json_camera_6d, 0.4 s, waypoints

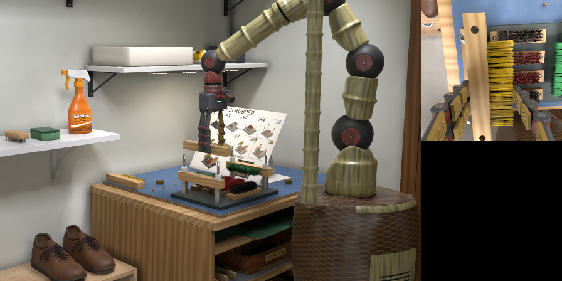R 8 15 1927, 0 98 17, 69 -12 71, 62. Base. Camera 541, 1 -99 -17
{"arm": {"position": [0.008, 0.015, 1.927], "rotation": [-0.721, -0.120, 0.683, 0.693, -0.125, 0.710], "gripper": 0.062}, "base": [0.000, 0.000, 0.000]}

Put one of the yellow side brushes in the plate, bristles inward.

{"arm": {"position": [-0.011, 0.026, 1.906], "rotation": [-0.726, -0.113, 0.679, 0.688, -0.119, 0.716], "gripper": 0.052}, "base": [0.000, 0.000, 0.000]}
